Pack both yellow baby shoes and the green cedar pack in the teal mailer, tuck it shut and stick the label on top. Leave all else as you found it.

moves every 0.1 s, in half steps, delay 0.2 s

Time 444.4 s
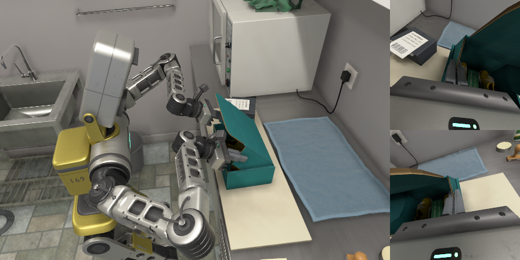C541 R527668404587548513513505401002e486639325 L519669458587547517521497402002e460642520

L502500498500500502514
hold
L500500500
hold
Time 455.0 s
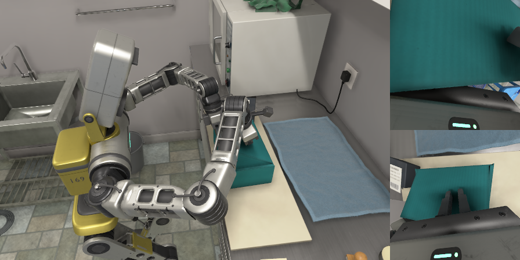C541 R533669425527591531534521408016e494638343 L510683438520593469513466407000e465651516

R494520501 L478472496504492480500
R498510502 L466462498505490476500
R496512504 L467456520502482480500
R496516504 L475458543498474486500
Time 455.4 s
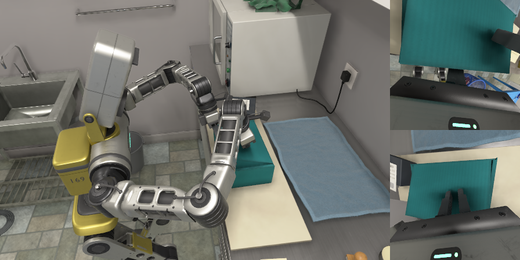C541 R531672425526592530534521408016e494639342 L508679438531591471514466407000e463649517

R496520504 L489470559495468491500
R493522505 L502486567494464497500
R493524505 L512496570494464499500
R496524504 L514500568494464499500
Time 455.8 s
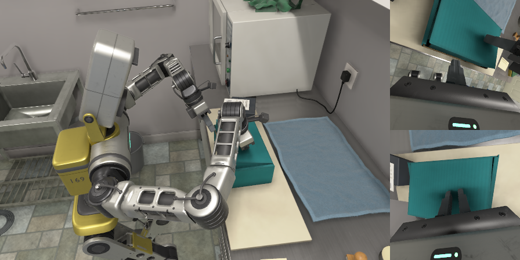C541 R530675425526592530534521408016e495640342 L503671447547586479529462412000e455644526

R496524504 L515502566494464499500e469504529
R496522504 L517504566494464499500e469502527
R498518504 L516504568494464499500e471504523
L516502568494464499500e473508521
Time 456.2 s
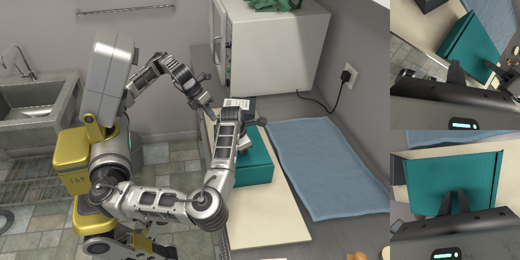C541 R529680426526592530534521408016e495642341 L506671462552585488551458425000e448645532

R498500504 L519504567494464499500e473508521
R500484502 L519506567494464499500
R503454494 L517506566494464499500
R512432479 L517506566494464499500
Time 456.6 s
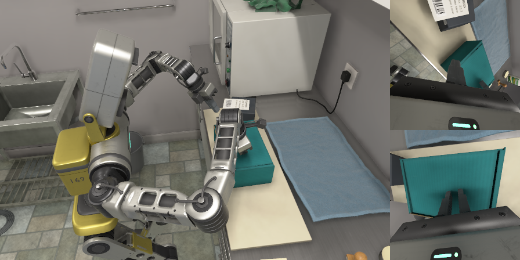C541 R529680426526592530534521408016e495642341 L509671474554584497566455440000e444646535

R530438453 L519508567494464497500
R544454429 L519510565494464497500
R552464415 L521516561494466499500
R552466413 L524524555494468499500
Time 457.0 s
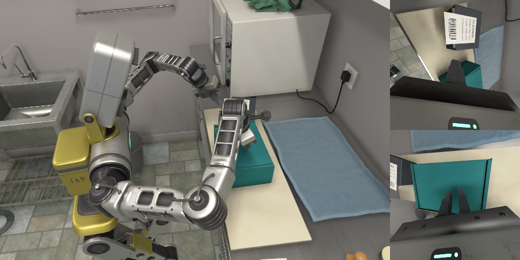C541 R533668419525592530534521408016e492639337 L513673490554584509580451465000e439649539

R549470419 L522526539496478500500
R544474429e488492481 L518522520
R532480447 L509512505
R520488468 L502504500
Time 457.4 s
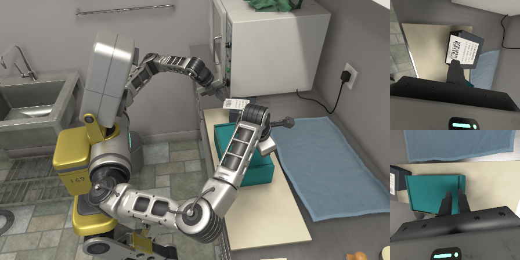C541 R543662403525592531534521408016e490639332 L518677500552584516585450483000e439651539

R510494485
hold
R500500500 L500500500
hold
